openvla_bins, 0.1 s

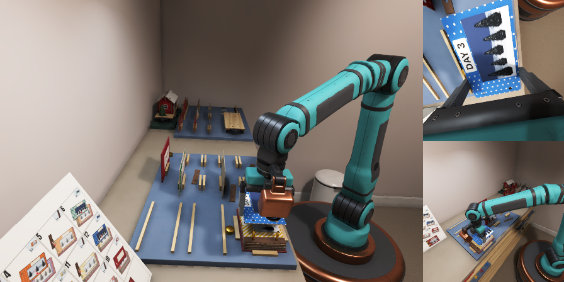R 137 187 705, -6 92 38, 100 6 1, 104. Base. Camera 532, 5 -92 -38

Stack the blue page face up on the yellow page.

128 128 128 128 128 128 228 128 128 128
